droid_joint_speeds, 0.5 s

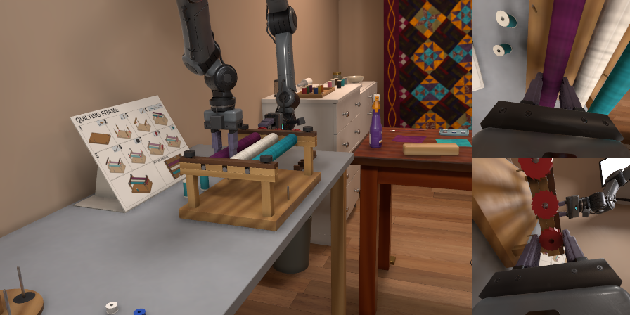R joints -22 27 -59 53 11 70 94, 66 -107 939, 52 86 -1, 0 1 100, 46. L joints 52 27 -122 101 -44 -41 -145, 211 132 943, 0 0 -100, -86 52 0, 35. Torso joints 746. Base. Camera 293 1357 1262, -9 -96 -26, -99 11 -6

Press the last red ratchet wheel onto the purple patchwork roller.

[0.02, -0.02, -0.01, 0.02, -0.01, -0.05, -0.01, 0.62, 0.00, 0.00, 0.00, 0.00, 0.00, 0.00, 0.00, 1.00, 0.000, 0.000, 0.000, 0.000]
